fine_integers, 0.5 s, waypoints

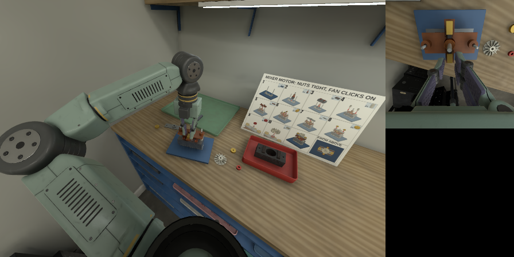R 616 41 993, 0 0 -100, -24 -97 0, 21. Base. Head 3 42. Camera 240 4 1350, 74 4 -67, 5 -100 0
61575,4084,99348,-31131,3854,-15,2123,0,0,0,522,7324

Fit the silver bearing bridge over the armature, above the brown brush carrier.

66302,6766,104050,-29378,11068,-47,4617,-11,-4,0,523,7320
